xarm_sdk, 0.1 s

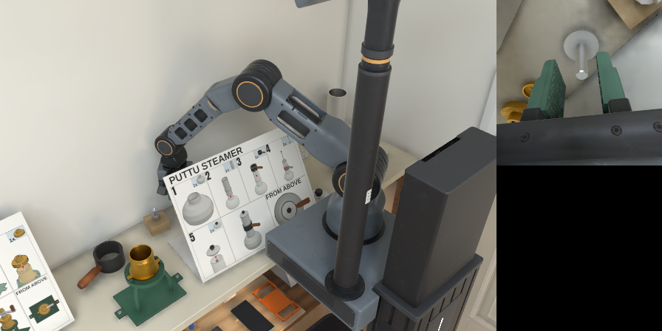R 521 238 87, 0 0 -100, 67 74 0, 34. Base. Camera -506 782 1040, 63 -50 -60, -63 -77 -2
arm.set_servo_cartesian([520.6, 238.5, 87.4, -179.9, -0.2, 138.1])
arm.set_gripper_position(311)
base.move(0.0, 0.0, 0.0)

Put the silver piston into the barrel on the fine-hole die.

arm.set_servo_cartesian([526.9, 233.0, 74.9, -180.0, -0.2, 138.1])
